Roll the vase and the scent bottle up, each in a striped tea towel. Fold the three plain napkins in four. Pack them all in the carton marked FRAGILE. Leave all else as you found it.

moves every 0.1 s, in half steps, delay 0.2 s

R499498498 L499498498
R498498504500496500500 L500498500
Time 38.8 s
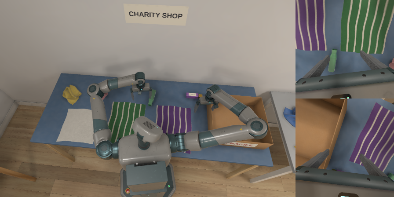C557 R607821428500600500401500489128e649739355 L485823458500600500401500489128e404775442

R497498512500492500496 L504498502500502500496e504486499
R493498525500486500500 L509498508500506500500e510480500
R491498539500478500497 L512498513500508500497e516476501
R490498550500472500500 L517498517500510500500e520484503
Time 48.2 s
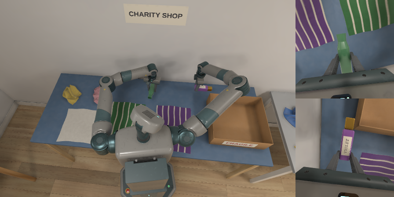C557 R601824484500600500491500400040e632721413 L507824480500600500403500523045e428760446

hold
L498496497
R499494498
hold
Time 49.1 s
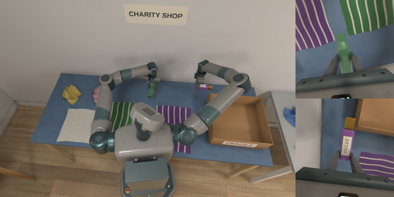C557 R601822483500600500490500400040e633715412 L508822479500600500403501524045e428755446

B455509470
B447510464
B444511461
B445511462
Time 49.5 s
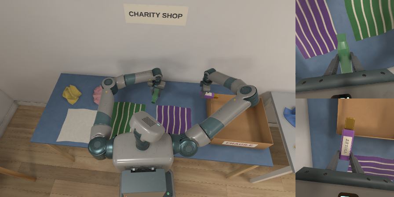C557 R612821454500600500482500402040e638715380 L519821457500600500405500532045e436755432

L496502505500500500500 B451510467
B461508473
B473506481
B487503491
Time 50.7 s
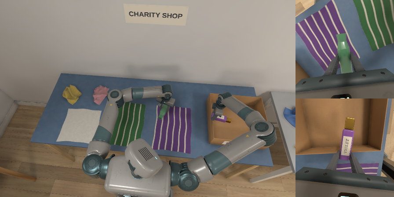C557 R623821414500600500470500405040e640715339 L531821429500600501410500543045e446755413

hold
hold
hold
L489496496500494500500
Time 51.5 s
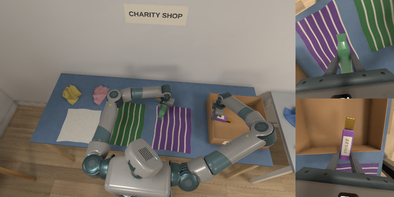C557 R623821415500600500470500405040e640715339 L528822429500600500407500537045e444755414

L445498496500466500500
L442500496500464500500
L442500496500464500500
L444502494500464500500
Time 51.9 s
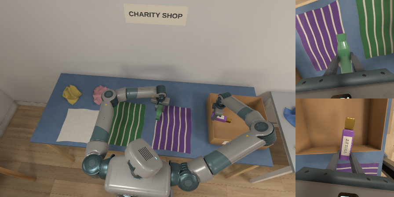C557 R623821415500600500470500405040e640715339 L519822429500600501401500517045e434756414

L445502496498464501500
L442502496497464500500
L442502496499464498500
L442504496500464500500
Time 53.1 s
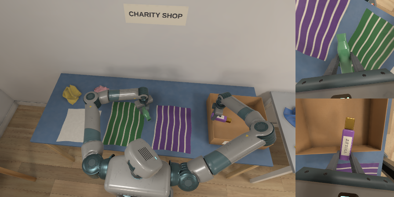C557 R623821415500600500470500405040e640715339 L489826428500600500413500450045e405759411

L442512496498464501500
L444514494498464501500
L445516496500462500500
L445518496500464500500
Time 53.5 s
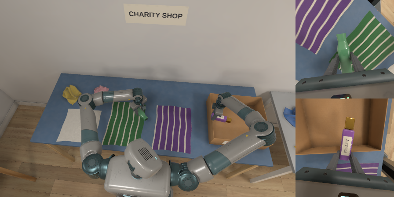C557 R623821415500600500470500405040e640715339 L480828427500600500425500434045e398760409

L444518494500464500500
L444520494500464500500
L444522494501464502500
L445524496501464502500
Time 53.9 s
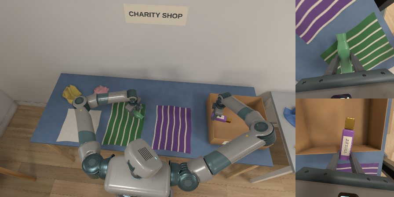C557 R623821415500600500470500405040e640716339 L469832427500600500445500416045e387763405

L446524495500464500500
L444526494500464500500
L444526494500464500500
L448524496500466500500
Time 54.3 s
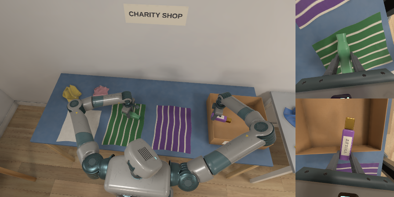C557 R623821415500600500470500405040e640716339 L460837426500600500466500406045e378766400

L452524496500468500500
L460520497500474500500
L472514496500482500500
L483506497500490500500
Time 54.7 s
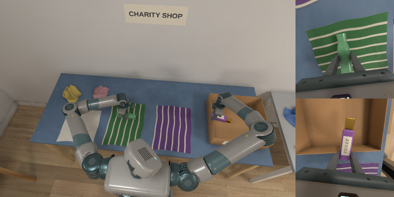C557 R623821415500600500470500405040e640716339 L451842426500600500485500401045e372769396

hold
hold
hold
hold
R499492496500502500500
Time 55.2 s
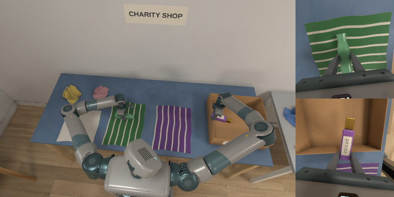C557 R623821415500600500470500405040e640716339 L449843426499600500490500401045e370770395

R504488492500504500500
R512482489501506502500
R515476484502508503500
R520470480504512505500
R522466476504514505500
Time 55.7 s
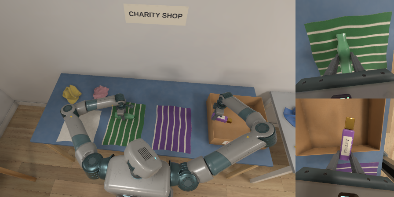C557 R625819413498600501467500406040e641716336 L449843426500600500490500401045e370770395

R523464473505516506500
R523462471506518508500 L498498497
R522462469506520508500e520508446
R521464467507520510500e518510444
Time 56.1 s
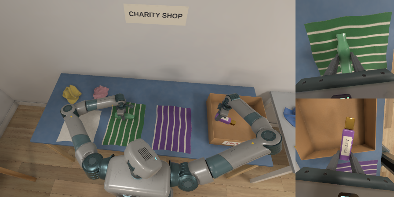C557 R629814410495600504459502409040e645716329 L449843426500600500490500401045e370769395

R517466465507520510500e519514441
R512468466507520510500e519520441
R507470470507522510500e519528441
R503474470510522510500e517532443
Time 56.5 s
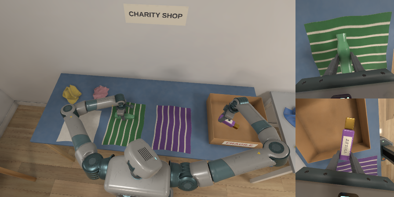C557 R633808403488599511446503416040e650720313 L449843425500600500490500401045e370770395

R497478472510520510500e516536444
R492480476510518510500e514540448
R486482481510518510500e512546456
R482484486512516509500e510548460
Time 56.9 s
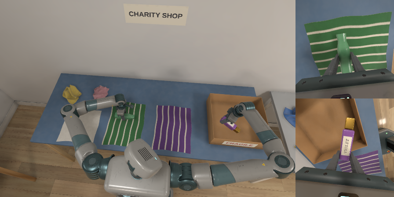C557 R633804399484597518436504423040e653726304 L449843425500600500490500401045e370770395

R476486491512514509500e509552466
R472486493510512507500e507550472
R469486495510510507500e506554481 Le501496502
R467488499510510507500e504558489
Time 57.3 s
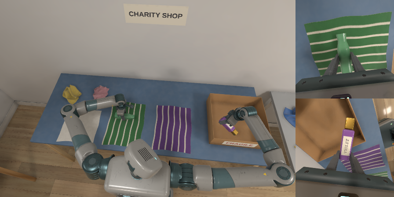C557 R630802398480594528428506431040e656740294 L449843425500600500490500401045e370770395

R466488501510508507500e504564495 Le505494504
R462488503510506507500e500574503 Le505498504
R456486505510506507500e499570508
R452480513510506507500e501528504
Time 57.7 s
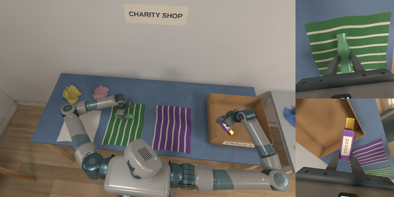C557 R624800398478591535424506435040e656754292 L449843426499600500490500401045e370769395

R453480510509504506500e501494502
R462482506508502504500
R468486504508500504500e500506503
R475488503505500504500e498518511
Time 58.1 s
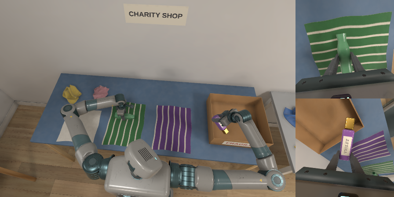C557 R616798401475588541422507438040e656757293 L449843426499600500490500401045e370769395

R478488504505500504500e498520514
R480490503e500516510
R481492501504500502500e498520511
R484490499e498522511
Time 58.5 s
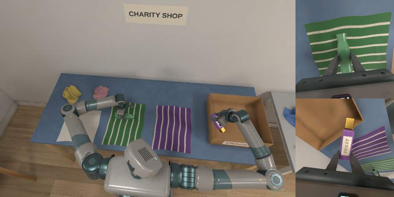C557 R613796403474586544422507438040e656759294 L449843426499600500490500401045e370768395

R489492498e498518511
Re498512511
hold
hold
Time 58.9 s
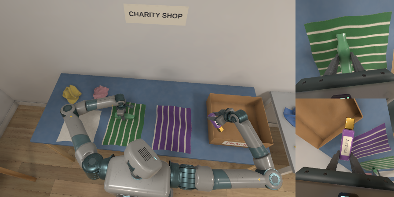C557 R610795403473585545422508438040e656761296 L449843426499600500490500401045e370769395

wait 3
R498496494
R500496493
hold
hold
R498498494
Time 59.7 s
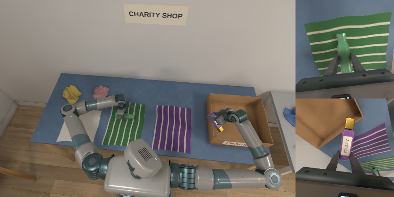C557 R610795403473585545422507438040e656761296 L449843426499600500490500401045e370769395

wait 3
R498498494
R496502495
R496508495499500498500
R493516498498498497500
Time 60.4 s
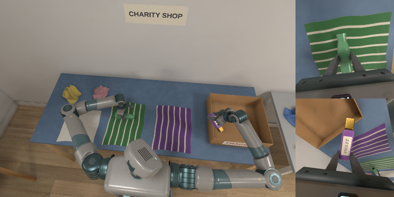C557 R610796403473585545422508438040e656761296 L449843426499600500490500401045e370769395

R490522497496498498500
R484530499495496496500
R480536500494496495500
R472544506492494493500e490550547
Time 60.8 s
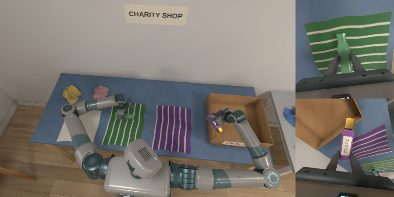C557 R609800403473586543423507437040e655765298 L449843426499600500490500401045e370769395

R463550507491492494500e486554555
R454556512490488493500e483554565
R445560513488484491500e479556573
R435560516487482490500e475552583
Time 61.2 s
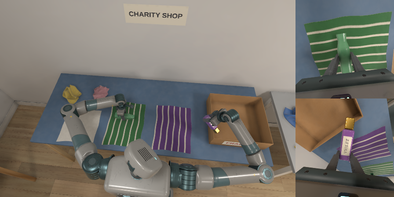C557 R604808405475589538425507434040e654772304 L449843426499600500490500401045e370769395

R423560520488480491500e469548590
R414558521488478491506e465542593
R407554522488476491500e459534600
R405548520486474488500e455522608
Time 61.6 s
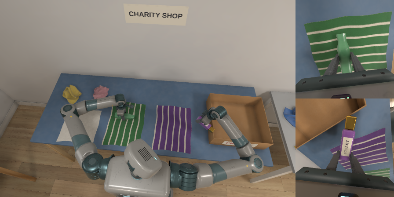C557 R590821409477594526436505424040e648783322 L449843426499600500490500401045e370769395

R405540520487472485500e452514610
R407534519488468484500e446502612
R409528518491468484500e444492609
R415522516491468484500e444482603
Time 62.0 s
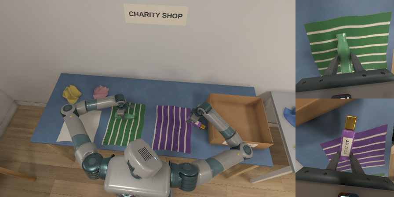C557 R573830413481597514451503413040e640786342 L449843426499600500490500401045e370769395

R423516514491468484500e444478596
R433510514491468484500e447474586
R444506512494472485500e448468578
R454502512495474486500e456464568
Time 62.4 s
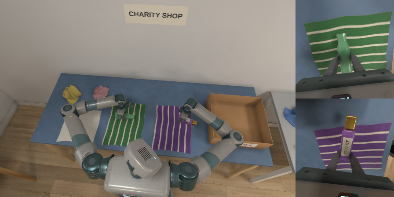C557 R560834416488599506467502406040e632783355 L449843426499600500490500401045e370769395

R466498511496478488500e462464556
R474496509497480490500e467466547
R482494509498484491500e472474536
R486494505498488494500e477482527
